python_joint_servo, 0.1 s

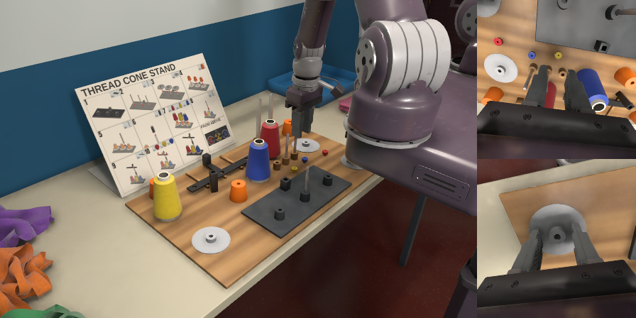R joints 7 40 63 86 1 -8 -9, 304 -219 28, 0 0 -100, -1 100 0, 46. L joints -36 47 21 90 -1 23 37, 392 -51 145, -1 1 -100, 0 100 1, 28. Torso joints 849. Base. Camera -178 746 656, 61 -59 -53, -70 -71 0
right.servo_j([0.119, 0.701, 1.092, 1.494, 0.017, -0.142, -0.150])
right.gripper.move(0.046)
left.servo_j([-0.627, 0.823, 0.367, 1.566, -0.010, 0.401, 0.638])
left.gripper.move(0.028)
torso.move(0.849)
base.move(0.000, 0.000, 0.000)

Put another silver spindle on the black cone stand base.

right.servo_j([0.120, 0.701, 1.092, 1.494, 0.014, -0.141, -0.148])
left.servo_j([-0.638, 0.954, 0.286, 1.380, 0.004, 0.526, 0.636])
